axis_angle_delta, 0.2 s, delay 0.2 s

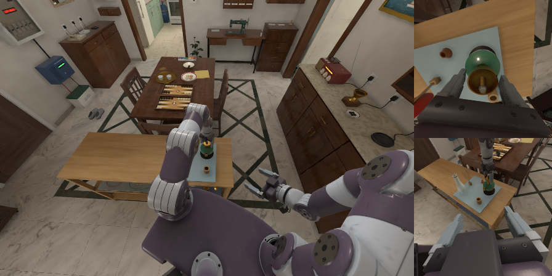R 309 -63 386, 34 75 -56, 92 -38 3, 94. L 525 288 161, 0 0 -100, -3 -100 0, 74. Base. Camera 9 33 1008, 53 26 -81, 44 -90 0

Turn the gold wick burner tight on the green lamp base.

right position: 0.0 0.0 0.0
left position: 0.0 0.1 0.0; rotation: 0.06 -0.04 1.00 2.2
base: 0.0 0.0 0.0
